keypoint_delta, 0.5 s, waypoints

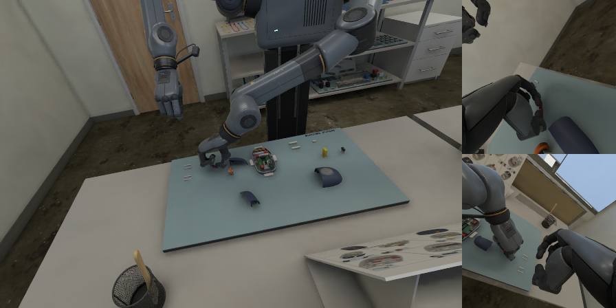R -200 323 598, 0 100 0, -3 0 -100, 2, tips 17 33 108, 25 59 109, 6 44 75, -13 40 67. L -124 483 532, -12 98 -17, 97 8 -22, 1, tips 17 -33 108, 25 -56 109, 6 -44 69, -13 -40 62. Base. Camera 1259, -9 63 77, 99 14 0

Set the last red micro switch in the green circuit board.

R500500500501500504500500495t500500500i499500500m500500499r500500499 L555472490483500506495500512t501497499i500503498m500499495r500499496
